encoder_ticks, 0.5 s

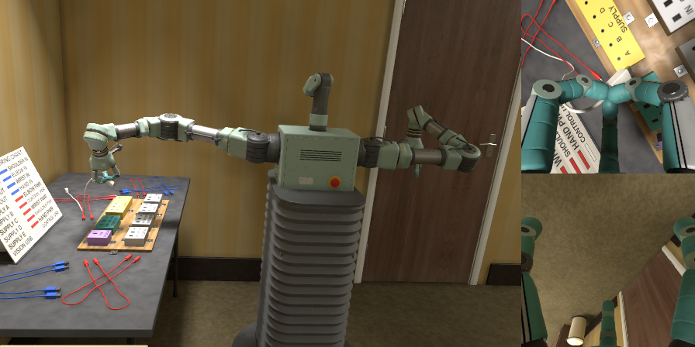R joints 97 100 -67 128 -134 150 150, 232 -473 274, 0 0 -100, 100 0 0, 142, tips 0 -82 147, 71 41 147, -71 41 147. L joints 103 62 88 62 -32 -125 6, 169 803 191, 48 1 -88, -8 -100 -6, 2, tips 0 8 130, 8 -2 133, -9 -3 132. Torso joints 310. Base. Camera -1480 360 719, 96 -10 -27, -9 -99 7
3149,3188,1282,3507,528,3756,3750,142,0,-82,147,71,41,147,-71,41,147,3223,2750,3045,2758,1687,630,2113,2,0,8,130,8,-2,133,-9,-3,132,310,0,0,2048

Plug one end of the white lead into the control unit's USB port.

3149,3188,1282,3506,527,3755,3750,142,0,-82,147,71,41,147,-71,41,147,3200,2824,3021,2705,1757,534,1802,0,0,6,128,-2,1,125,1,0,125,310,0,0,2048
